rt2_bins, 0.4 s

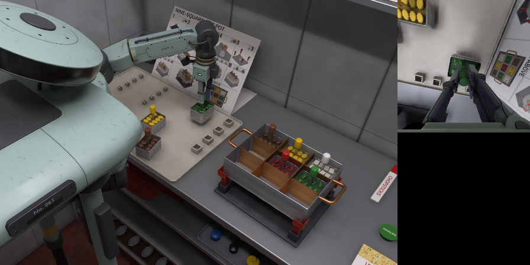R 734 77 114, 0 0 -100, 97 25 0, 18. Base. Camera -165 -603 945, 59 45 -66, 64 -77 4

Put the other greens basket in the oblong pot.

0 107 97 193 127 128 192 234 128 128 128
